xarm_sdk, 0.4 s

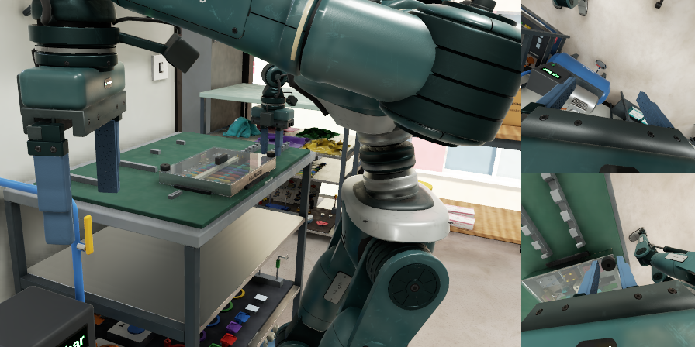R 185 -433 904, -1 0 -100, -89 45 1, 31. L 360 478 1089, 0 0 -100, 0 100 0, 110. Base. Camera 203 885 1251, 1 -95 -30, -100 -2 4
right.set_servo_cartesian([185.3, -433.3, 903.7, 179.7, -0.1, -116.8])
right.set_gripper_position(242)
left.set_servo_cartesian([359.9, 478.4, 1088.9, -180.0, 0.0, -180.0])
left.set_gripper_position(850)
base.move(0.0, 0.0, 0.0)

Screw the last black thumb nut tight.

right.set_servo_cartesian([188.4, -438.0, 979.0, 179.7, -0.1, -116.7])
right.set_gripper_position(551)
left.set_servo_cartesian([360.0, 478.4, 1089.0, -180.0, 0.0, -180.0])
base.move(-0.1, -0.1, 0.0)
